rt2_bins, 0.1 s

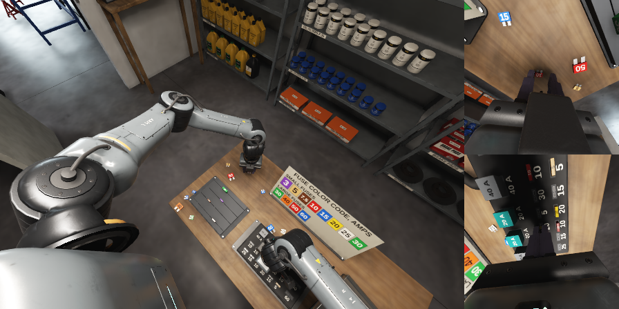R 306 -4 74, 0 0 -100, -98 -19 0, 4. L 473 329 48, 0 0 -100, -76 65 0, 31. Base. Camera 196 55 893, 26 40 -88, 84 -55 0

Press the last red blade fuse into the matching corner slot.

0 128 128 128 128 128 128 255 128 128 128 128 128 128 172 128 128 128
